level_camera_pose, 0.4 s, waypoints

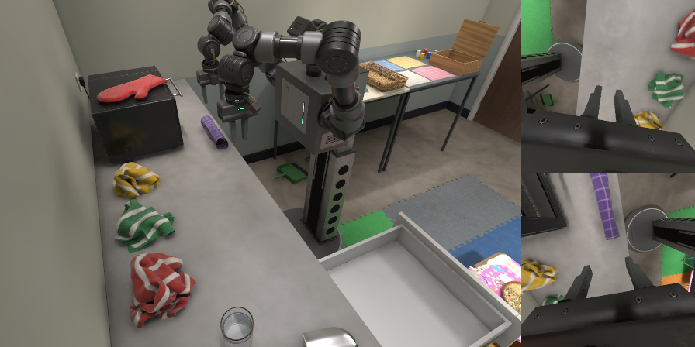R -195 565 1206, 0 100 0, 91 0 42, 60. L -65 508 813, 0 100 0, -90 0 -43, 24. Camera 1739, 0 63 78, 100 0 0
R451641552500600500591500542060 L484627453500600500410500457024

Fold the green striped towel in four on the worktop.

R451617552500600501591500542060 L484602453
